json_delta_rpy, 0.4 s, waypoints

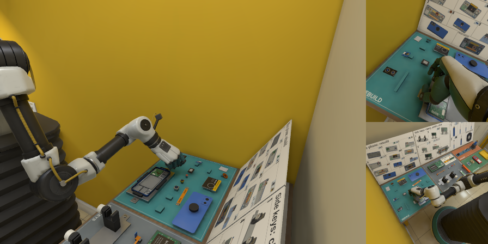R 421 -404 38, 35 13 -93, 18 -98 -7, 16, tips 17 25 106, 17 69 107, 6 43 74, -10 40 66, -21 39 59. Base. Camera -161 -843 521, 77 52 -37, 56 -83 1

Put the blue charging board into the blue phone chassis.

{"arm": {"position": {"x": 95.9, "y": -53.5, "z": -13.3}, "rotation": {"roll": 0.1, "pitch": 4.5, "yaw": 6.6}, "grip": 0.15, "thumb": {"thumb_x": 0.0, "thumb_y": 0.6, "thumb_z": 0.2}, "index": {"index_x": 0.1, "index_y": -0.5, "index_z": 1.0}, "middle": {"middle_x": 0.0, "middle_y": 0.0, "middle_z": 0.1}, "ring": {"ring_x": -1.0, "ring_y": 0.2, "ring_z": 0.0}, "little": {"little_x": -0.2, "little_y": 0.3, "little_z": 0.7}}, "base": {"forward": 0.1, "left": 0.0, "turn_left": 0.0}}
